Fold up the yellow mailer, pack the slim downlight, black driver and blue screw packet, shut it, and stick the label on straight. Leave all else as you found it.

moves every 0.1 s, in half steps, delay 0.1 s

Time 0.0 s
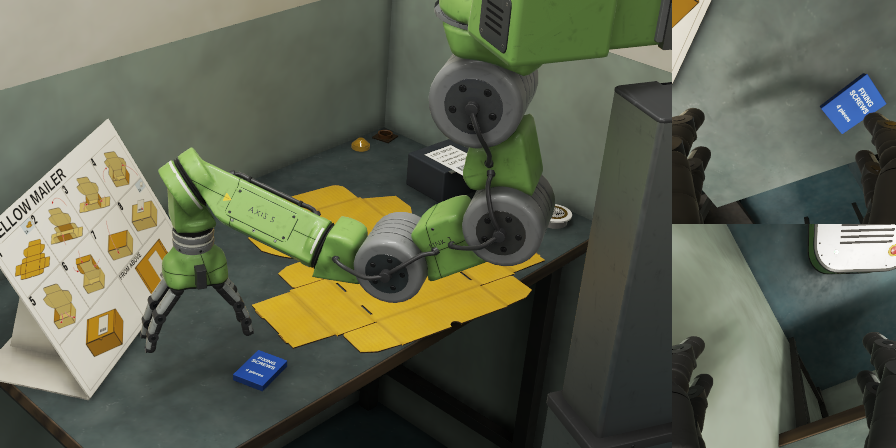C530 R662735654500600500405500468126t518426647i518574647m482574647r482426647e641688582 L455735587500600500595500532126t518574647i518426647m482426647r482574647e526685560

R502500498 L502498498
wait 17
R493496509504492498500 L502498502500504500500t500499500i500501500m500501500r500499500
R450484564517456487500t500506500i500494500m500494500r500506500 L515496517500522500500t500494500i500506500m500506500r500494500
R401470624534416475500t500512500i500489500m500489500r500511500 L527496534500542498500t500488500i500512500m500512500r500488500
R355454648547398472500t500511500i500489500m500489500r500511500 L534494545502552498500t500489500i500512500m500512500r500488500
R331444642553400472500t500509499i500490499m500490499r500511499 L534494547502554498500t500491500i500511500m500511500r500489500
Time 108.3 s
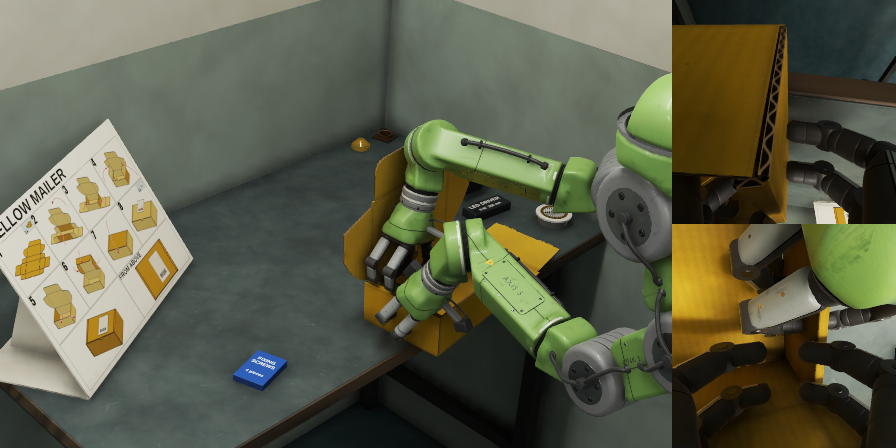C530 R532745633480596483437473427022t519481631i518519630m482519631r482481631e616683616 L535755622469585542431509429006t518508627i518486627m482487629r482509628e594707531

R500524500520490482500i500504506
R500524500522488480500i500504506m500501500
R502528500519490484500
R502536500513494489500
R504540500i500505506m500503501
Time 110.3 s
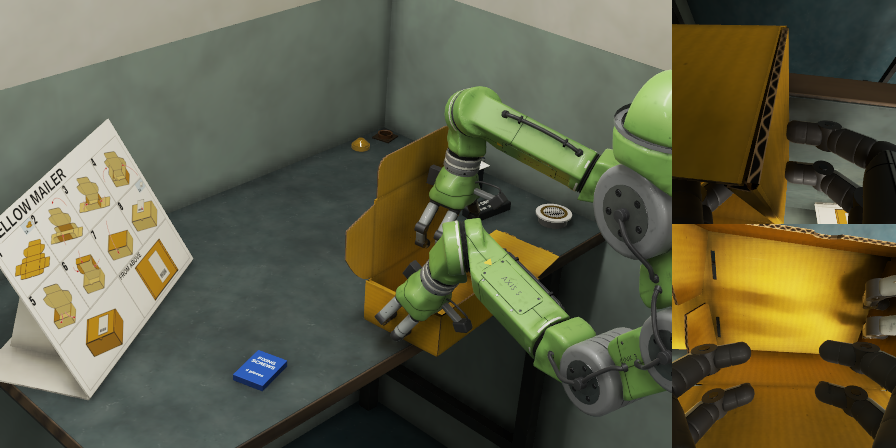C530 R558734655487599499446492416049t519468631i518533631m482532631r482468631e633686617 L535755622469586541430509429006t518508627i518486627m482487629r482508628e594708531

R593494564502496504500t499500500
R593494564504496504500t500501499
R593494564504496504500t500501499
R572496548
R536498523
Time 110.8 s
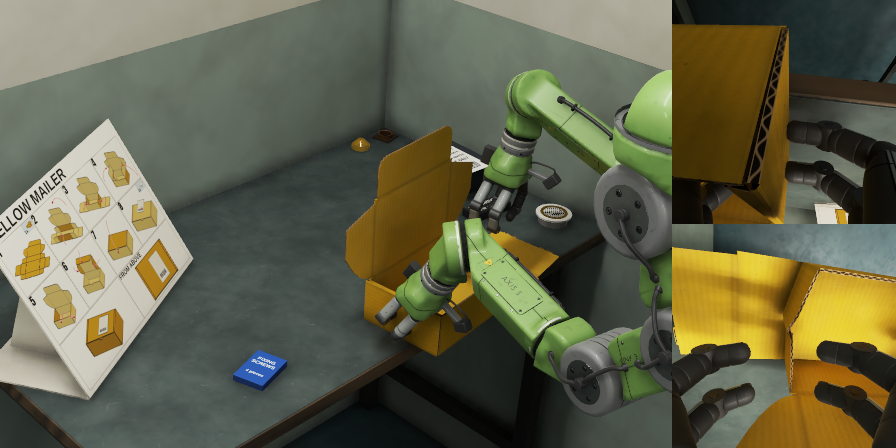C530 R579732670483599501448492415048t519468631i518532631m482532631r482468631e644689618 L535755622469586541430509429006t518508627i518486627m482487629r482508628e594708531

hold
R498500500
hold
R503508506502482498500t500504500i500495500m500495500r500506500 Lt500498499i500504499m500506497r500495498
R511520517504452494500t500510500i500489500m500489500r500511500 Lt500501500i500501500m500501500r500499500
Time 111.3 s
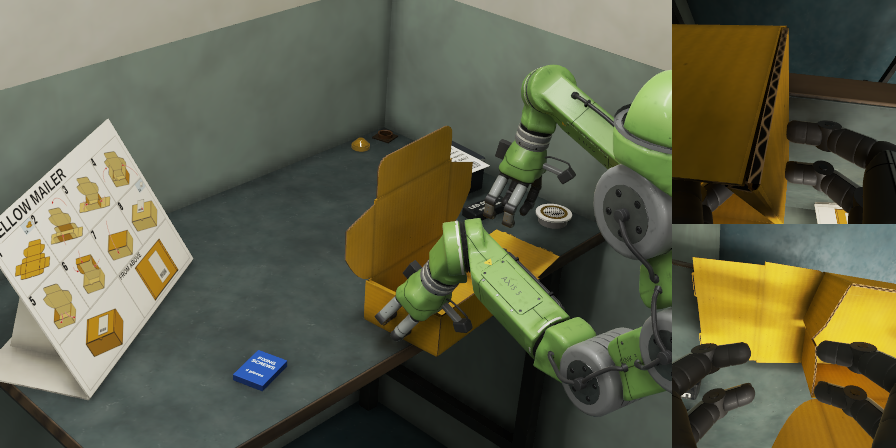C530 R584732673483599501449492414047t519469631i518532631m482532631r482468631e646689619 L535755622469586541430509429006t518508627i518486627m482487629r482508628e594708531

R514532523507428493500t500503499i500494498m500494498r500506498 L502494500487498489500i500499500m500499500r500501500
R512538523507420491500t500509497i500485494m500485494r500514494 L504458502466496473500t500502500i500498500m500499500r500501500
R509540517507422491500t500502500i500497500m500497500r500503500 L501426506451494462500t500502500i500498500m500498500r500502500
R505538510507424493500i500498502m500498502 L499416506443496457500t500503500i500497500m500497500r500503500
R504540502507424493500t500500502r500498503 L503432510449498462500t500503500m500496500r500504500
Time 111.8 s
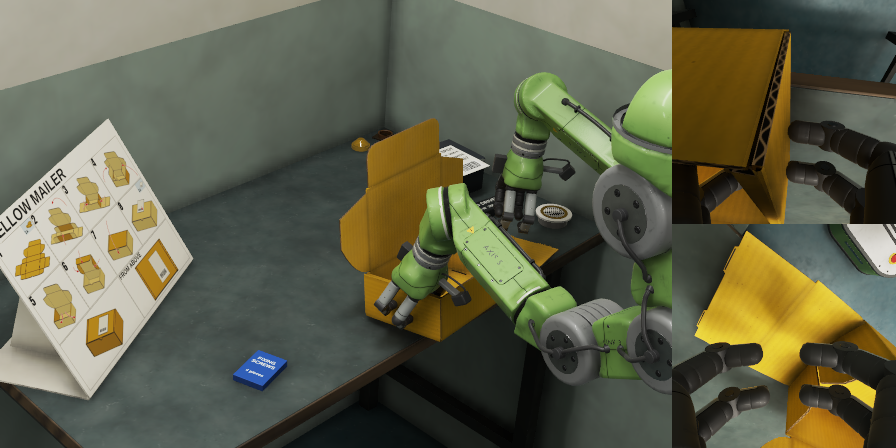C530 R586740678490599497503498400024t519479629i518518627m482518628r482482627e643692623 L536749622482596523433506426010t518510627i518484627m482485629r482510628e587701543

R500542498507422493500t500503499i500493498m500492498r500507498 L520462524468500479500i500499500m500498500
R498544498507424493500t500501500i500501500m500501500r500500501 L530494529t500505501i500500501r500505501
R500546496507428493500t500501500m500502500 L523516518496500500500t500505502i500500502m500500501r500505502
R500544496506442495500 L508524505t500505503i500499503m500499501
R498546498504468496500i500502501 L500528498r500503502
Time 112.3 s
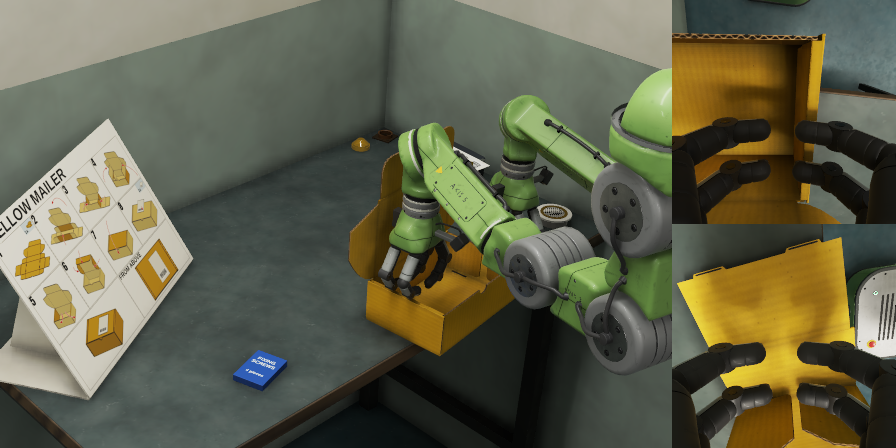C530 R587753679500600499569499428024t519480630i518520630m482519630r482481630e640700624 L540743627498600498434498425019t518517629i518482629m482482630r482517629e578688561

R489540489r500499500 L500524498
R467528463500500500500 L500524496r500503502
R449514443 Lt500503504
R443506437 Lr500504503
R443502435 Lt501504505r500505504
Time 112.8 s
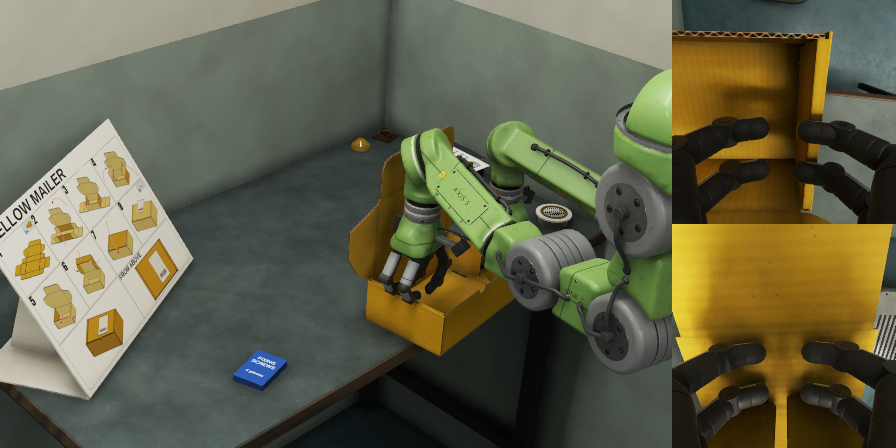C530 R580760671501600500575499434025t519480630i518521631m482520630r482480631e637702620 L540744627497600499434497425020t518517627i518481630m482481630r482516628e578688561

R443500435
R454498448 Lt501504506r500506505
R489498489m500501501
R522498528 Lt500504506r500506505
R536500545 Lt500505506r500507505
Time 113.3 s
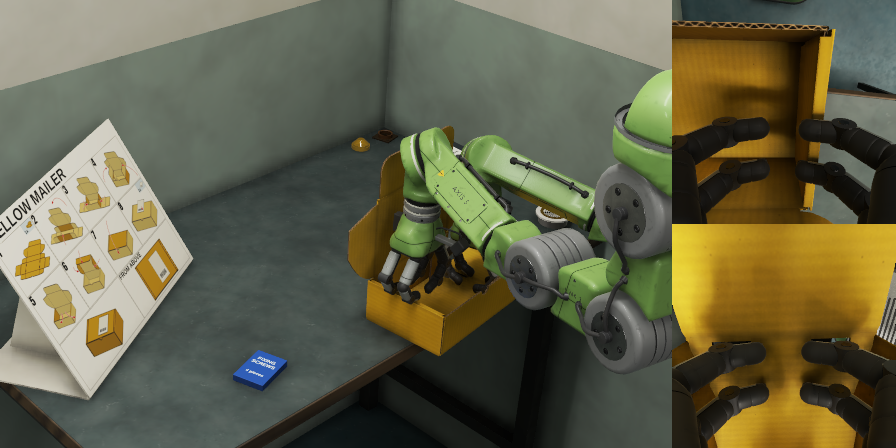C530 R571760660500600500575500434025t519480630i518521631m482520630r482480631e634701618 L540744627497600498434497425021t519518628i518481630m482481630r482517629e578688561

R542494554 Lt500505507
R553486565 L502524494t500505507r500508505
R566480572502504502500
R579480567505512508500 Lt500505506r500508504
R590486554510524519500 Lt499505506
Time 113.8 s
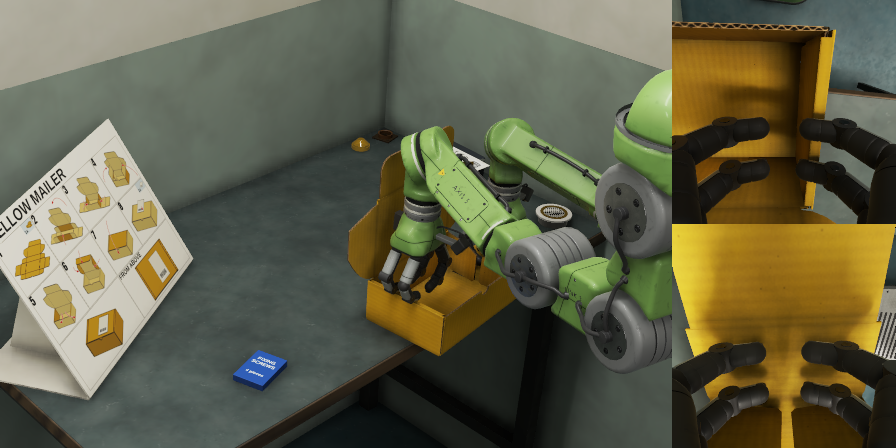C530 R583758675499600500574500433025t519480630i518521631m482521631r482480631e639701623 L540743628497600498434497425021t519518630i518481630m482481630r482518631e578688562

R599496535517542534500
R607502519523554542500
R610506505524560546500
R592504500521552540500 Lr500507503
R550502496512530521500e540524433 Le503512490
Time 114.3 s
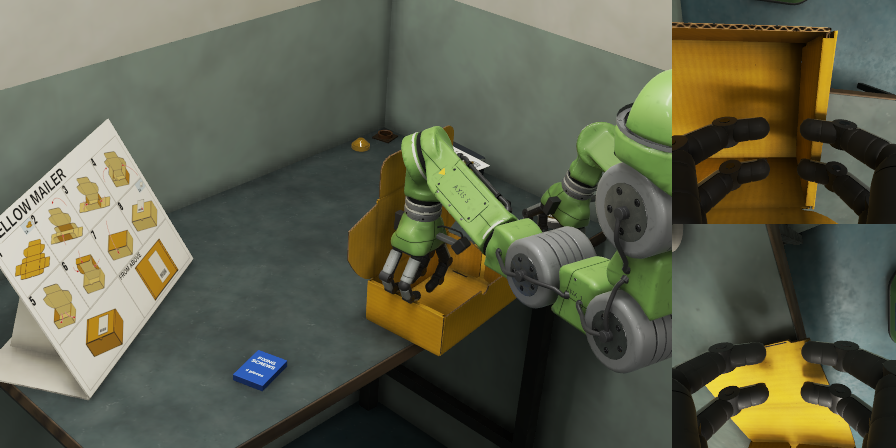C530 R609756685473594519541529413025t519480630i518521631m482521631r482479631e662711606 L540743628497600498434497425022t518519631i518481630m482481630r482519631e578688562

R514500499505510506500
hold
R496502500 Lt500505505
R496504498t500495500i500504500m500504500r500496500
R496506498t500489501i500510500m500510500r500490500 L501526494
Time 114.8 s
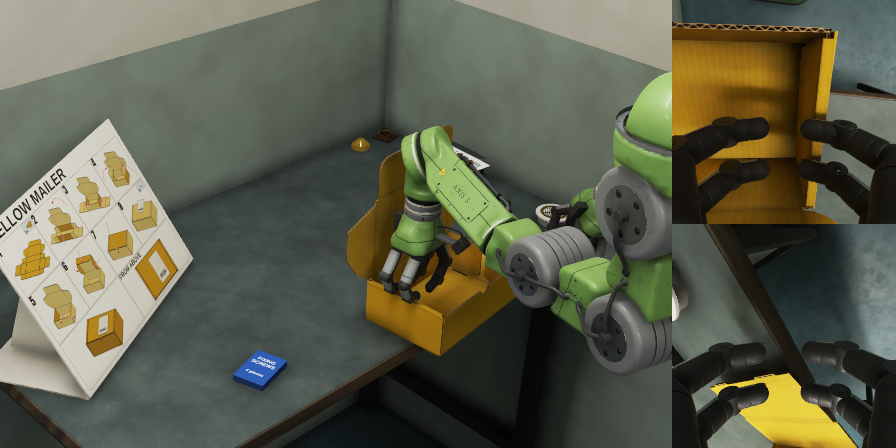C530 R615756685467590529525538411025t519480630i518521631m482521631r482479631e667714598 L540743628497600498434497425022t518519631i518481630m482481630r482519631e578688562

R498510500t500489502i500510500m500510500r500490500 Lt501504505
R498510500t500493501 L501526494
R498512500t500498500 Lr500505502
R498518500t500500499
R489522507
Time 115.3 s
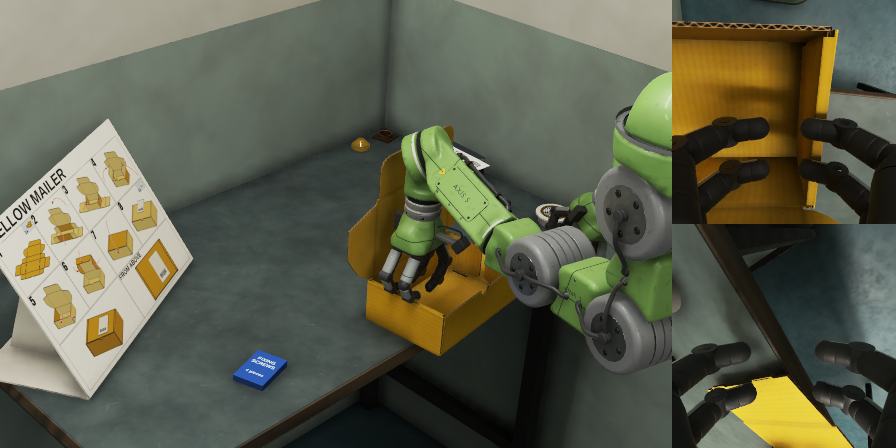C530 R615759685467590528526537411047t519468632i518531631m482531631r482469631e667714598 L540743628497600498434496425022t519519631i518481630m482481630r482520631e578688562

R472516524t500500499
R463498531 Lr500504502
R474476520 Lt500504504
R484454501500500502500
R485428487494496505500
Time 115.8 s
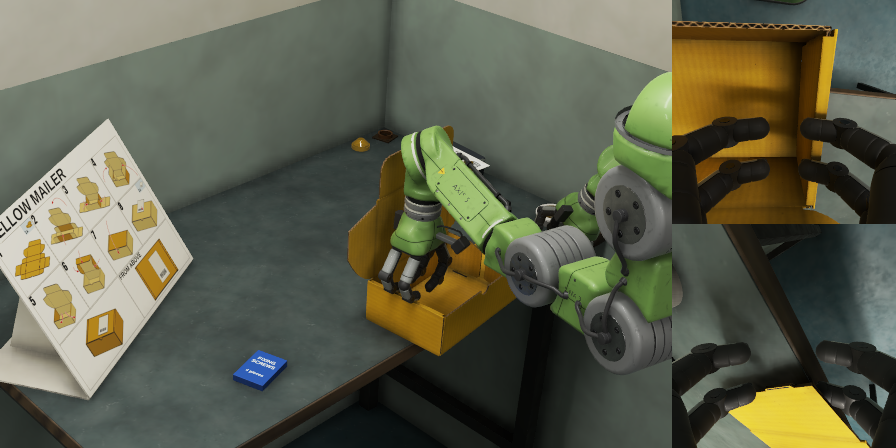C530 R610760690467590528526537411047t519468631i518531631m482532631r482469631e664714603 L540743628497600498434496425022t519519631i518481630m482481630r482520631e578688562

R476416476485492509500m500500499 Lr500503502
R465414467477488514500
R453422458469486513500 Lt500502503
R444434447463484509500 Lt500497499i500504498m500504498r500495498
R437448436459486505500 Lt500494497i500509496m500508496r500490495
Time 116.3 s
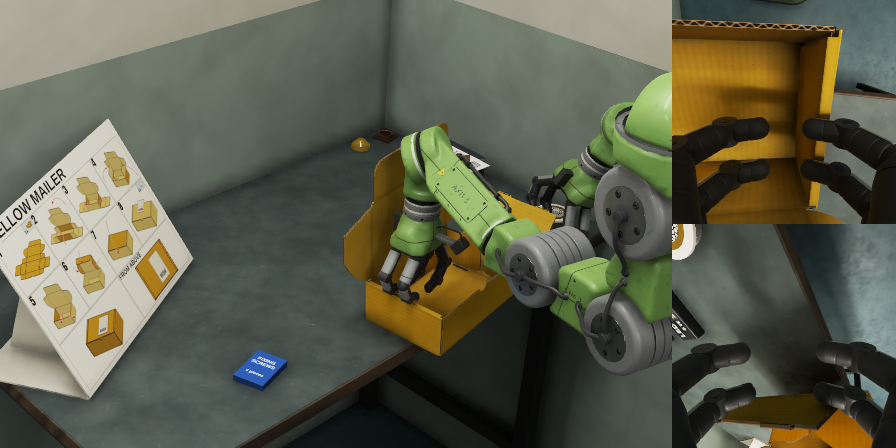C530 R603741683458590513529527408047t519468631i518531631m482531630r482469631e661707609 L540744627497600498434496425024t519520631i518481630m482481630r482522631e578688562

R436462428458490500500 Lt500498499i500499501m500499501r500498499
R438476425458492496500 Li500496502
R442492427461494491500
R447506433465500481500 Lt500501500
R457520444475508464500
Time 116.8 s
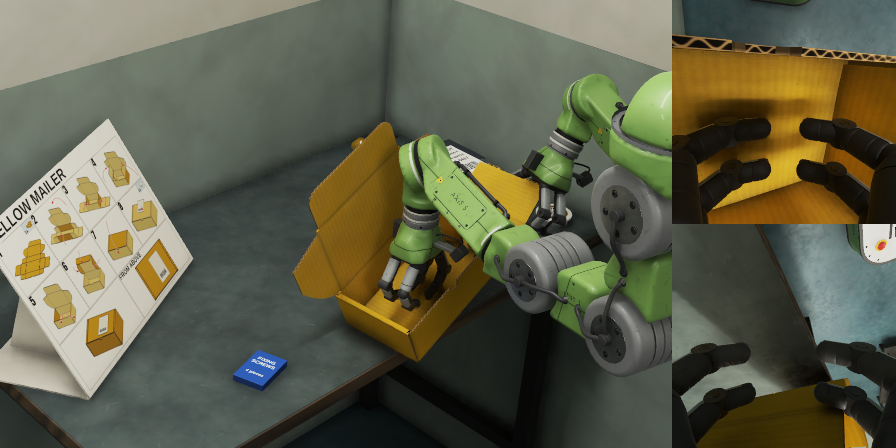C530 R587733665459589478537494407047t519468631i518531631m482532630r482469631e654696616 L540747627498600498434498425021t519519631i518482630m482482630r482519630e578689561

R469526459486516453500
R480522480498524456500
R486512495505528462500
R490508501509530467500 L502498498
R485508507513536469500
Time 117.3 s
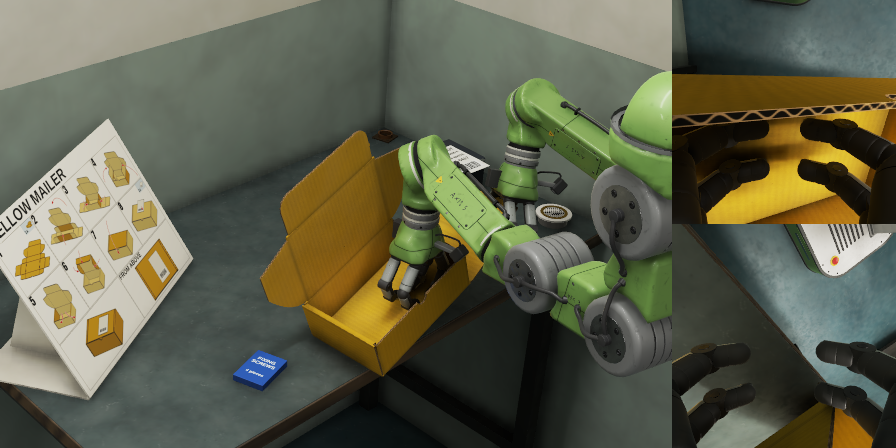C530 R580738657487595472515474405047t519468631i518531631m482532630r482469631e643689620 L540747627499600499434498425022t519519631i518481630m482481631r482519630e578689560

R479512516518552471500
R474512522524566476500m500500501
R474512522527572484500
R477512516525570490500 L502498498
R483516509518562498500
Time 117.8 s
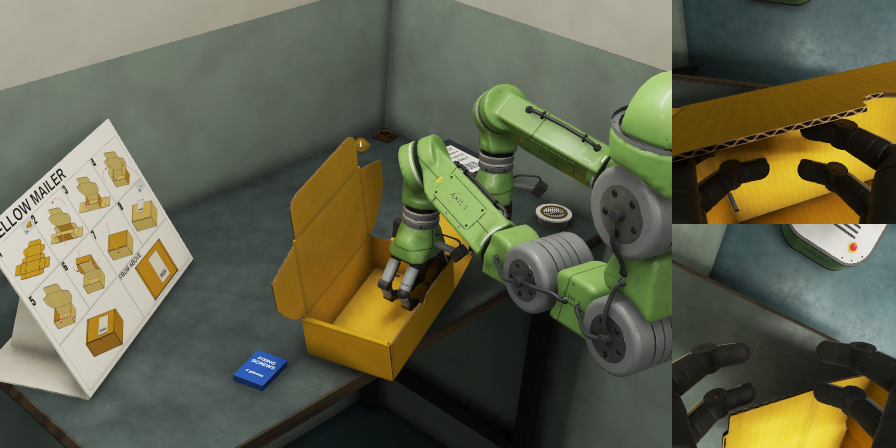C530 R575741661501600490463491407047t519468630i518531631m482531631r482469631e635686620 L540747627499600499434498425022t519519631i518481630m482481631r482519630e578689561

R490520503514548503500
R496528502508526503500
R498528498
R500516498
hold
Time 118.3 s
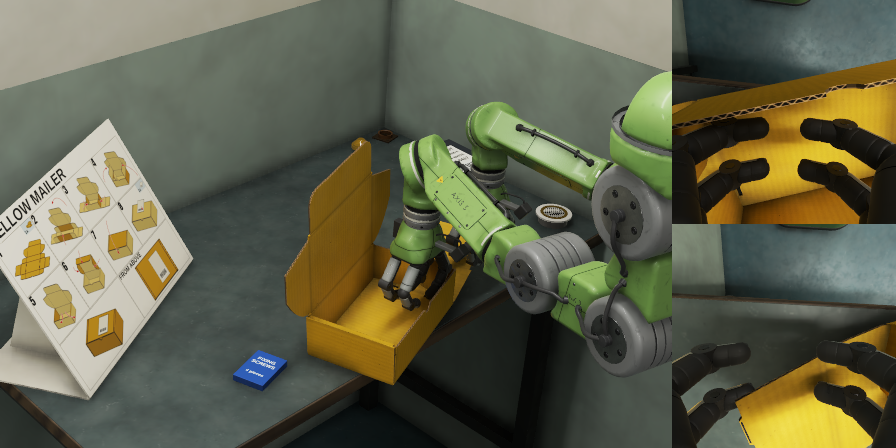C530 R572748663501600500434500425047t519468630i518531631m482532631r482469631e634689618 L540747627499600499434498425022t519519631i518481630m482481631r482519630e578689560

hold
hold
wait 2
R502498496 L502498498
R502496494 L504496496
hold
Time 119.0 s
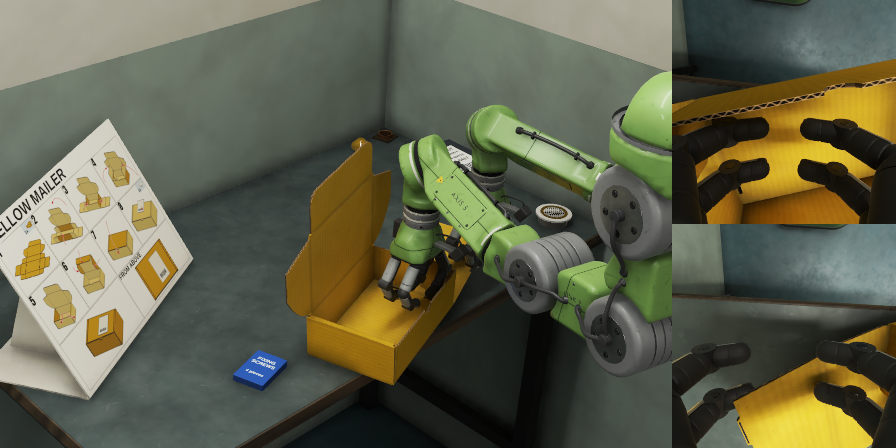C530 R572748663501600500434500425047t519468630i518531631m482532631r482469631e635689618 L540747627499600499434498425022t519519631i518481630m482481631r482519630e578689560

L502498498
hold
hold
R504514502 L482488496t500505500i500495500m500495500r500505500
R508530505m500500499 L464474493t500506500i500494500m500494500r500506500
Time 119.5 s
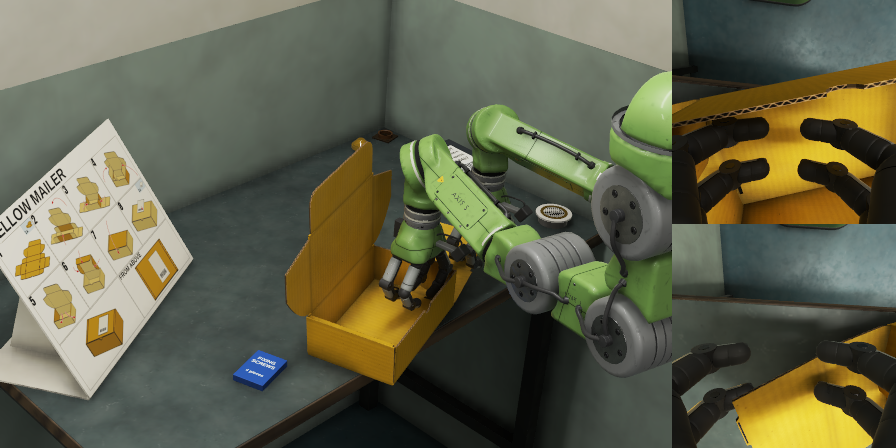C530 R572748663500600500434500425047t519468630i518531631m482532631r482469631e635689618 L540746627499600499434498425023t519519631i518481630m482481631r482519630e579689560

R510536505 L450466474500494500500
R514530503 L448466453500490500500
R533520493 L445470439500486500500
R550504484500498502500 L447474433502486500500
R547472486500478502500 L450484430502486498500
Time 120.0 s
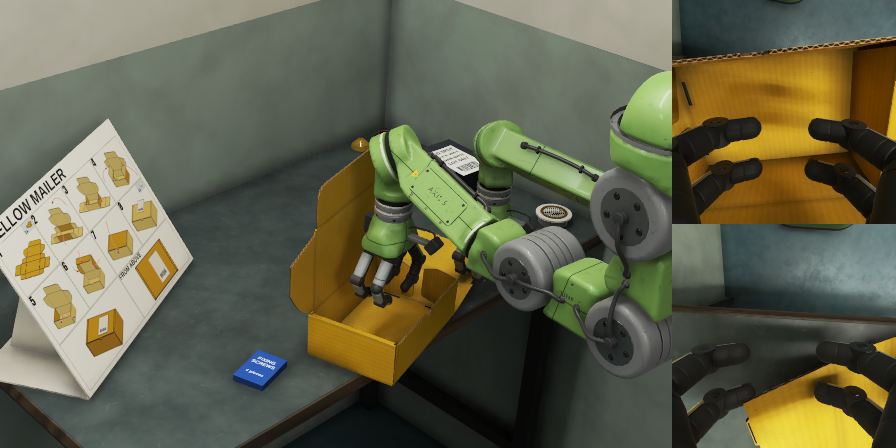C530 R577755663501600500434500425047t519468630i518531631m482532630r482469631e637693617 L527739618499600499440499420034t519525631i518475631m482475631r482525630e574686558

R534440497500458500500 L452494428500486500500
R517424513500446498500 L452502426500486500500
R508426527500444498500 L456504432500488500500
R502434542500444498500 L471502457500492500500
R501444554500444500500 L491500483
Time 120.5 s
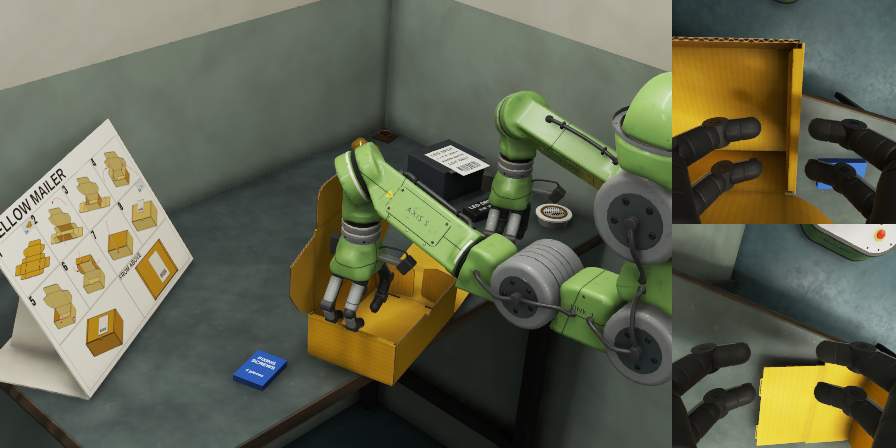C530 R583740665500600500468500405047t519468630i518531631m482532630r482469631e642690616 L515738600500600501450501413034t519525631i518475631m482475631r482525630e572686549

R502462568498444500500
R504478571500448500500
R504490547500468500500
R503496516502488500500
hold
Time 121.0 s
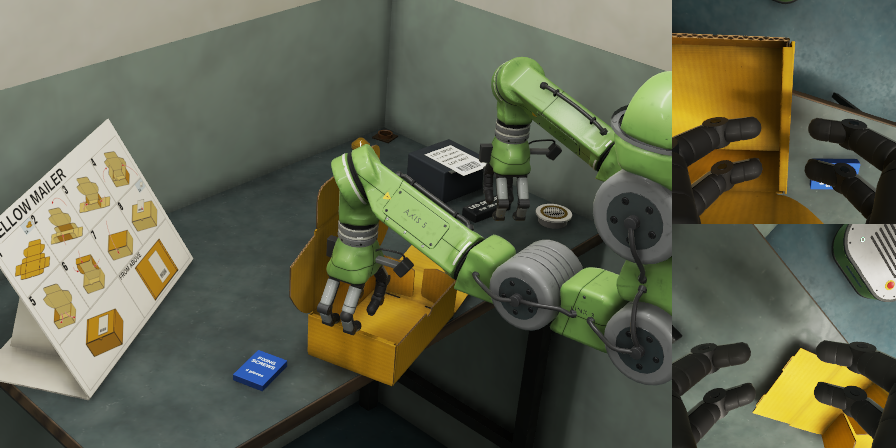C530 R583733680500600499508499400047t519468630i518531631m482532630r482469631e637685627 L514738599500600500450500413034t519525631i518475631m482475631r482525630e572687548

R500498496
hold
L500506500t500495500i500503500m500503500r500497500
L496542502t500493500i500505500m500505500r500495500
L494578501500502500500m500505500
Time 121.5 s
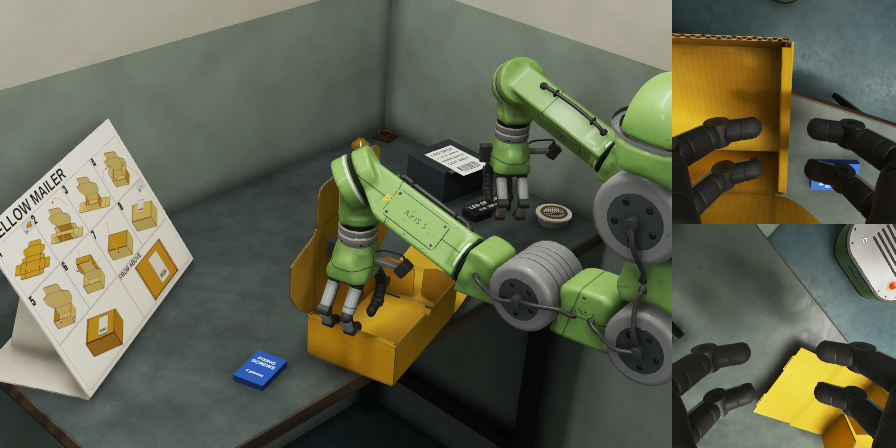C530 R583733680500600500507500400047t519468630i518531631m482532630r482469631e637686626 L514741599500600500450500413028t519521631i518477630m482477631r482523630e572688548

L492598501i500505500m500505500r500495500
L492594501500502500500i500505500m500505500r500495500
L494562499t500499500i500505500m500505500r500495500
Lt500498500i500505500m500505500r500495500
Lt500497500i500505500m500505500r500495500
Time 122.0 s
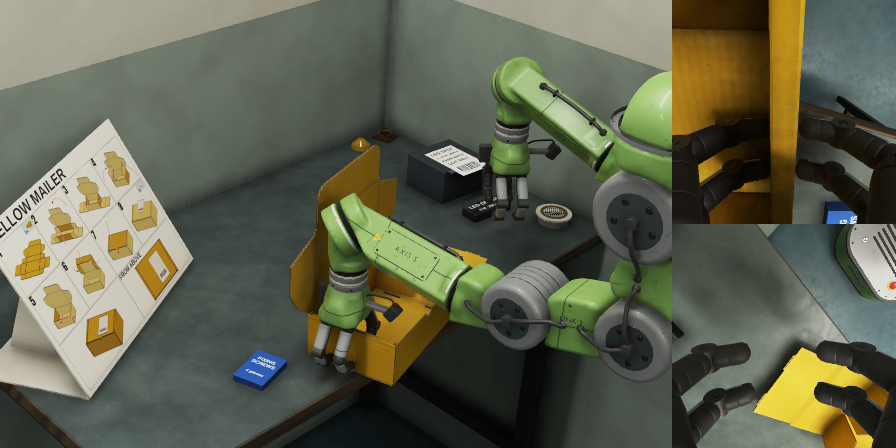C530 R583733680500600500507500400047t519468630i518531631m482532630r482469631e637686626 L512759600501600500449500414018t519518631i518484631m482484631r482516630e570695549

Lt500496500i500505500m500505500r500495500
Lt500496500i500505500m500505500r500495500
L502498500t500496500i500505500m500505500r500495500
L507500513500504500500t500496500i500500499m500500499r500500499
L516500527500508500500t500499500i500499499m500499499r500501499
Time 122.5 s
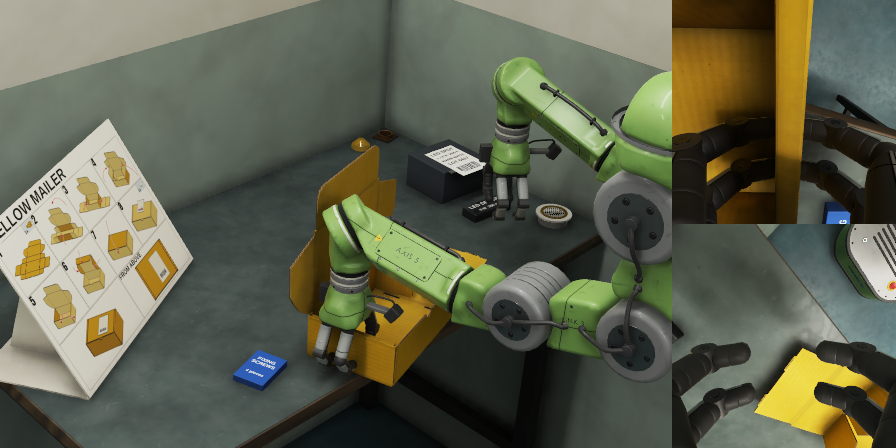C530 R583733680500600500507500400047t519468630i518531631m482532630r482469631e637686626 L512759600500600500449500414007t519512631i518489631m482489631r482512631e570695549

L524500544500512500500t500494495i500512492m500512492r500487492
L529498557500516500500t500487490i500524484m500523484r500476484
L533498565500518502500t500482486i500530476m500529477r500470476
L536498569500518502500i500528478m500528478r500471477
L538498569500518500500
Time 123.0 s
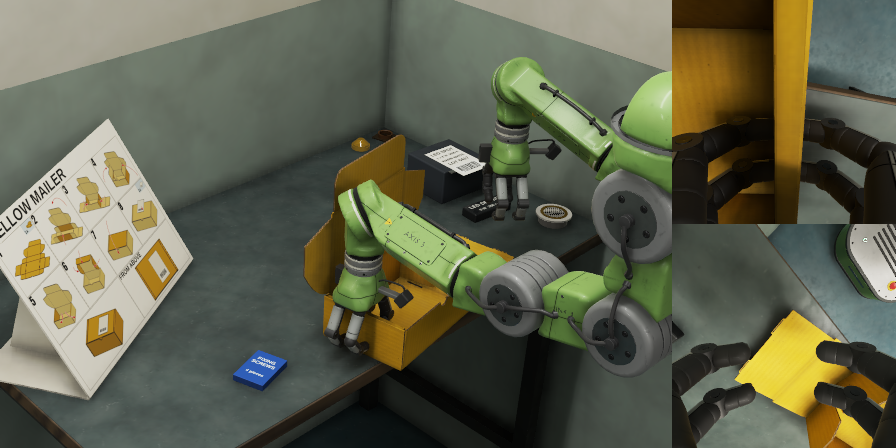C530 R583733680500600500507500400047t519468630i518531631m482532630r482469631e637686626 L519759614500600499439499421005t519511630i518490630m482491629r482511630e570694555

L534496567502518500500r500470477
L529498555502516500500
L523498540502512500500
L512498521
L505498506
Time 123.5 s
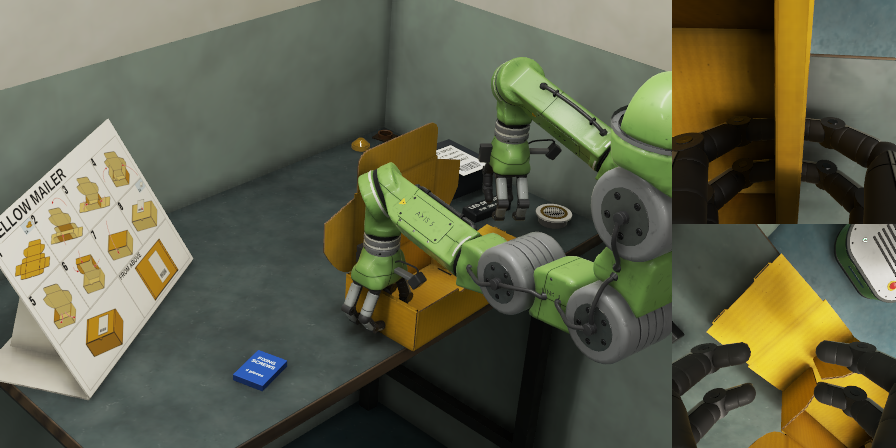C530 R583733680500600500507500400047t519468630i518531631m482532630r482469631e637686626 L526759628500600500429500430005t519511630i518490630m482491630r482511630e570692564

hold
hold
Rt500502500i500497500m500498500r500503500 Lt499486490i500523484m500523483r500476483
Rt500507500i500491500m500492500r500509500 Lt500495497i500509495m500509495r500491495
Rt500505501i500495500m500495501r500505500 Lt500501500i500500501m500500501r500500501
Rt500506498i500490496m500490497r500510496 Lt500502500i500499500m500499500r500501500
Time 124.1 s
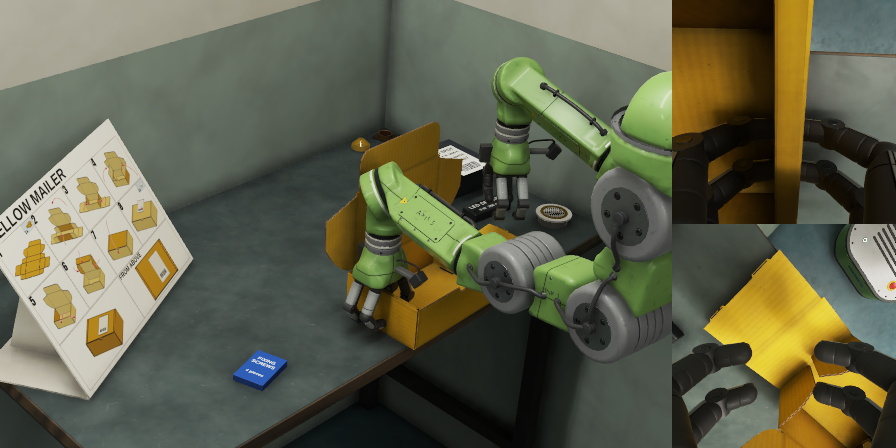C530 R583733680500600500507500400042t519471631i518529631m482529630r482472631e637686626 L526759628500600500429500430005t519511630i518491630m482491630r482511630e570692565

Rt500501500i500498500m500499500r500502500 Lt500502500i500498500m500498500r500502500
Rt500502500i500496500m500495500r500504500 Lt500502499i500498499m500498499r500502499
Rt500502501i500499502r500501502 Lt500503499i500496499m500496499r500504499
Rt500504501m500497501 Lr500503500
Rt500504498i500493497m500493497r500507497 Lt500501500i500498500m500498500
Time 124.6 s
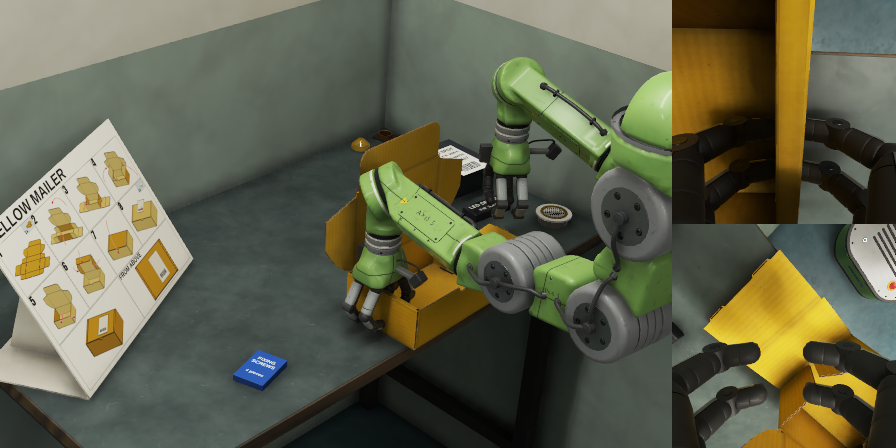C530 R583733680500600500507500400030t519476631i518521630m482522630r482479630e637686626 L526759628500600500429500430011t519514629i518487630m482488630r482514630e570692565

Rt500512494i500481490m500482491r500519490 Lt500500501i500498501m500498501
Rt500502499i500497499m500497499r500503499 L500490498t500500501
Rt500498502i500506503m500506503r500494503 L500452498
Re498498502 L504412500m500499500e498474504
Rr500493503 L513394507e501466508
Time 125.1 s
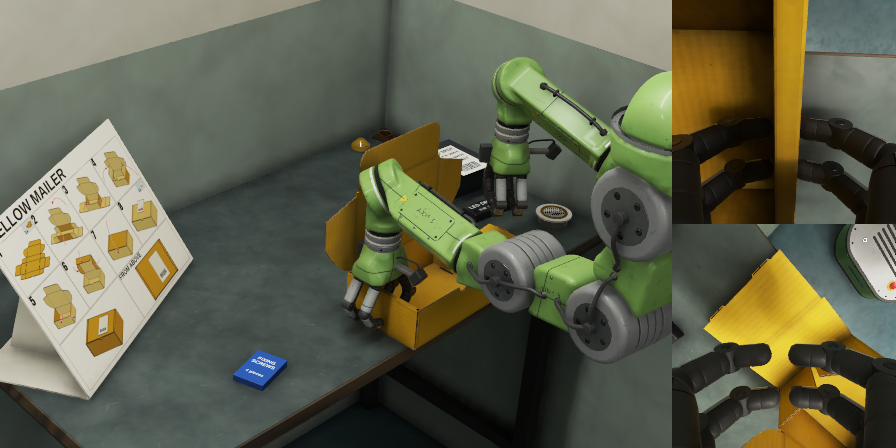C530 R583733680500600500507500400016t519482629i518514628m482514628r482486628e637686626 L526756628500600500429500430016t519516630i518484631m482485630r482516631e571691564

Re496508502 L529406518
L553440541500498500500
L574486556
L562538549
R502504498500496500500 L536580527500500500500
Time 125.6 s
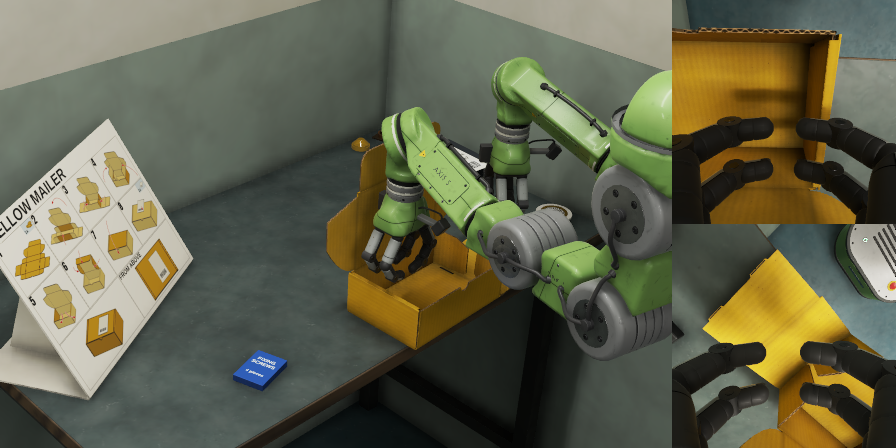C530 R583733680500600500507500400024t519480631i518520630m482520630r482480631e636687626 L536738636499600501429500429016t519516630i518484631m482484630r482516631e574684568

R500526500500474500500 L513604507
R498550500500450500500 L504606500
R498564502500436500500 L500578498
R498564504500434500500 L500546498
R498564504500434502500 L500528498504500502500
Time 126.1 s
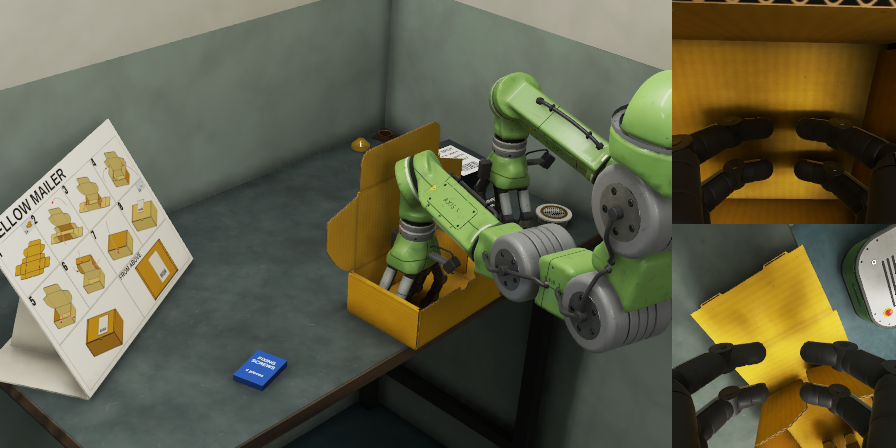C530 R583742681501600499536499407024t519480631i518520630m482520630r482480631e636692627 L540761640499600500430499429016t519516630i518484631m482484630r482516631e575692571

R494562498500438502500 L500524496
R470556471502460502500 L501526494t500501502
R442546447 Li500498502m500499501
R433534436
R437522438 Lt499501503i500498503
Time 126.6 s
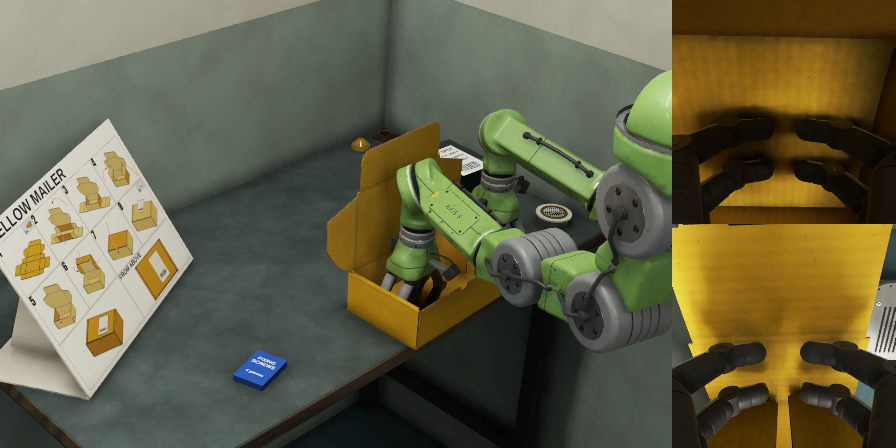C530 R577757676500600500571500429024t519480631i518520630m482520630r482480631e634700625 L540762640498600502429500429015t519515629i518485629m482484630r482516630e575694570

R445510441500500500500 Lm500499502
R449504441 Lt499502504i500498504r500501502
R466500453m500501501 Li500497504
R485498467 Lt500503504
R496500482 Lt500503504i500497504m500498502
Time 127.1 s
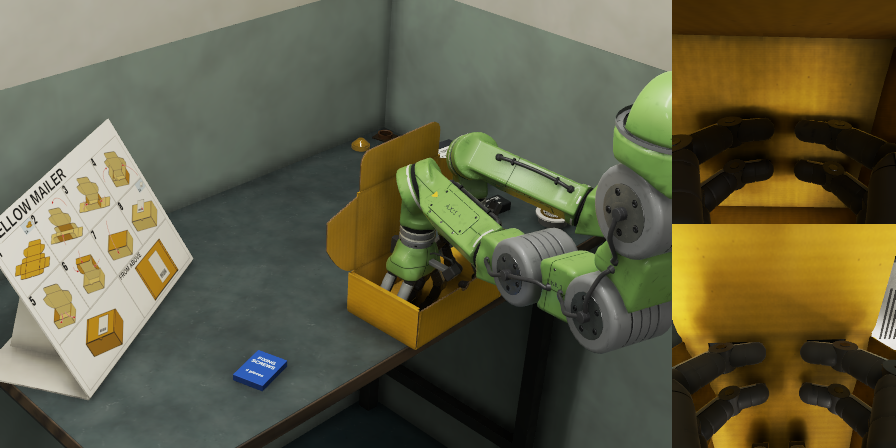C530 R564760661500600500571500429024t519480631i518520630m482519630r482480631e628699620 L540762640498600502430500429014t518515629i518485629m482484630r482516630e575694571

R504502496m500504501 Lt500504505i500496505
R526502528
R551498563m500506501 Lr500501502
R567484584m500505500 Li500495505m500498502r500501502
R575474585502502502500 L502526494t500505505
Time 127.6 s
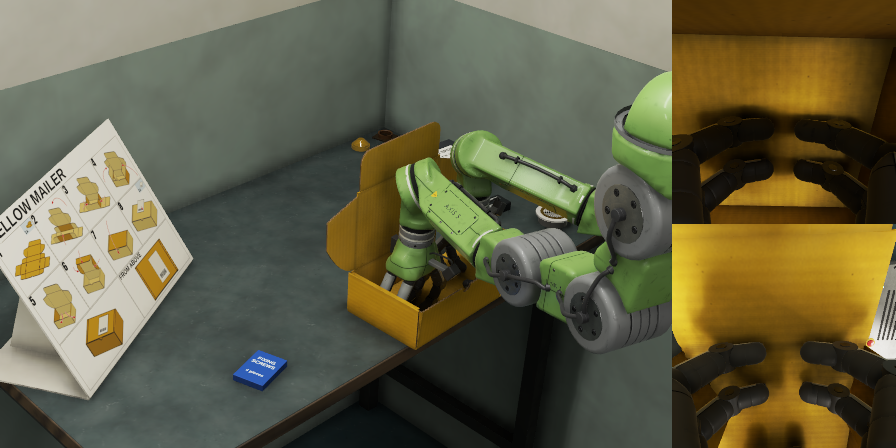C530 R570759667500600499571499429024t519480631i518520630m482521631r482480631e632700623 L540762640498600502429500429014t518515629i518485630m482484630r482516630e575693571

R584472573505510506500m500500499 Li500495505r500501502
R593476558511520515500m500498500 Lt500506505m500497502
R601484539518538528500 Lt500506505r500501502
R611492521523552538500m500498500 Lt500506506i500494506
R616498506524558544500 Li500493506
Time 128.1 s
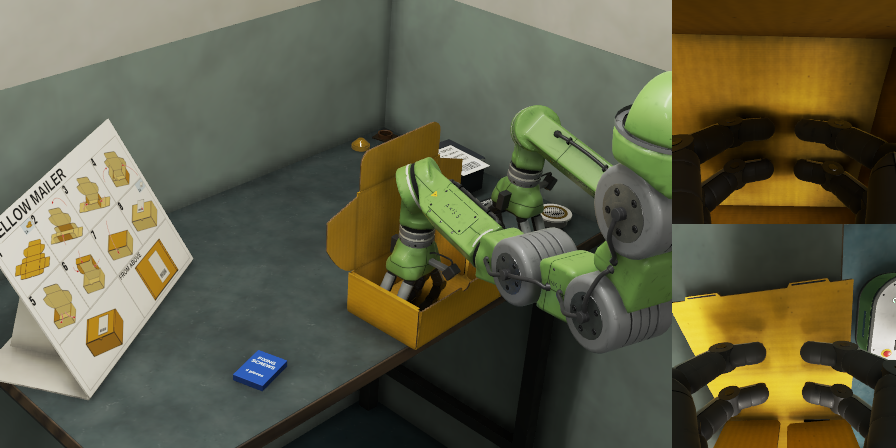C530 R590753682489599507559512420024t519480631i518520630m482521631r482480631e646704620 L540762640498600502429500429014t518515630i518485630m482484630r482516630e575693571

R608500499525556542500 Lt500507506m500497502
R568500500518536526500 Li500492506m500497502r500501502
R524502500507516509500
Li500491505r500501501
hold
